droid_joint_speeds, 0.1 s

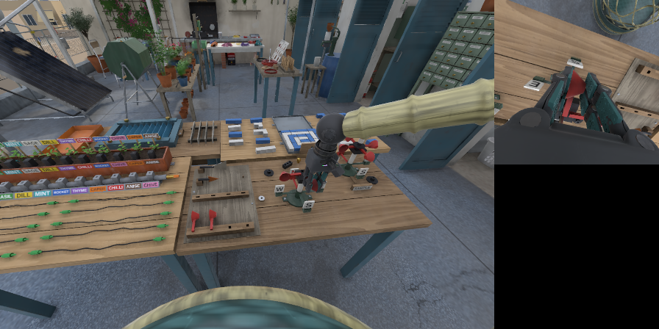R joints 141 46 34 127 -69 -61 51, 581 -236 184, -1 1 -100, -13 99 1, 24. Torso joints 606. Base. Camera 135 -1 676, 75 0 -66, 1 -100 0

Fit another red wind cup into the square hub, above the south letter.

[0.00, 0.00, 0.00, -0.02, 0.01, -0.01, -0.02, 0.82, -0.001, 0.000, 0.000, 0.00]
